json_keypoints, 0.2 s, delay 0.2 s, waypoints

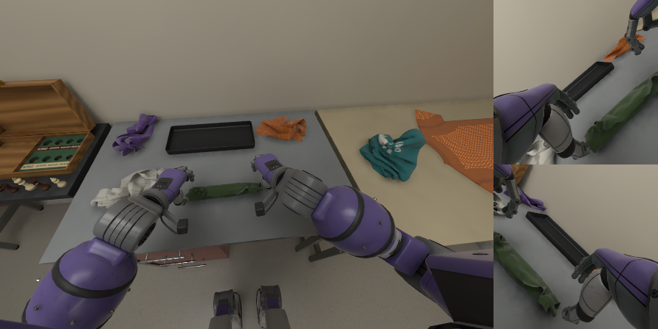R 404 -75 891, 22 1 -98, 94 28 21, 53, tips 15 13 124, 24 81 126, 6 81 125, -10 40 66. L 383 157 888, 25 -1 -97, -96 15 -24, 53, tips 15 -13 124, 23 -81 125, 6 -81 125, -10 -40 66. Base. Head -5 55. Camera 142 -6 1342, 57 -5 -82, -9 -100 0
{"right": {"points": [377.6, -76.2, 1008.6, 369.5, -85.0, 883.8, 437.7, -65.0, 899.2], "thumb": [14.6, 13.0, 124.4], "index": [23.6, 80.7, 125.6], "middle": [6.1, 80.8, 125.4], "ring": [-9.9, 40.0, 66.4]}, "left": {"points": [353.4, 157.8, 1004.6, 347.9, 162.2, 879.4, 417.7, 151.4, 897.1], "thumb": [15.0, -12.9, 124.4], "index": [23.5, -80.6, 125.2], "middle": [6.4, -80.7, 125.4], "ring": [-10.0, -39.9, 66.3]}, "base": [0.0, 0.0, 0.000], "head": [-0.086, 0.958]}

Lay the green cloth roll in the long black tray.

{"right": {"points": [386.6, -81.2, 998.9, 376.2, -82.6, 874.1, 446.3, -76.8, 888.9], "thumb": [14.7, 13.1, 124.5], "index": [23.6, 80.4, 125.6], "ring": [-9.9, 40.5, 65.6]}, "left": {"points": [369.1, 167.7, 999.7, 358.2, 168.4, 874.8, 429.0, 163.4, 889.7], "thumb": [15.0, -12.7, 124.4], "index": [23.4, -80.8, 125.2], "middle": [6.4, -81.0, 125.3], "ring": [-10.0, -39.7, 66.1]}, "base": [0.0, -0.1, 0.000]}
